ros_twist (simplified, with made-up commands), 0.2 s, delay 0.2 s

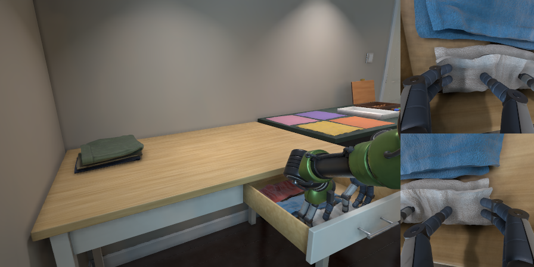R 288 -85 728, 7 17 -98, 1 -99 -17, 51, tips 0 -36 145, 12 31 146, -12 32 145. L 287 76 728, 7 -17 -98, 1 -99 17, 50, tips 0 32 145, 12 -35 146, -12 -34 146. Base. Camera -130 625 1184, 89 -37 -26, -39 -92 -5

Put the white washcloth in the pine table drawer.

right_twist: {linear: {x: 0.003, y: -0.035, z: 0.001}, angular: {x: 0.00, y: 0.00, z: 0.00}}
right_gripper: {position: 0.025}
right_thumb: {thumb_x: 0.000, thumb_y: -0.123, thumb_z: 0.047}
right_index: {index_x: 0.000, index_y: 0.114, index_z: 0.030}
right_middle: {middle_x: 0.000, middle_y: 0.107, middle_z: 0.032}
left_twist: {linear: {x: 0.000, y: 0.027, z: -0.001}, angular: {x: 0.03, y: 0.00, z: 0.00}}
left_gripper: {position: 0.030}
left_thumb: {thumb_x: 0.000, thumb_y: 0.069, thumb_z: 0.015}
left_index: {index_x: 0.000, index_y: -0.026, index_z: 0.009}
left_middle: {middle_x: 0.000, middle_y: -0.026, middle_z: 0.010}
cmd_vel: {linear: {x: 0.000, y: 0.000}, angular: {z: 0.00}}
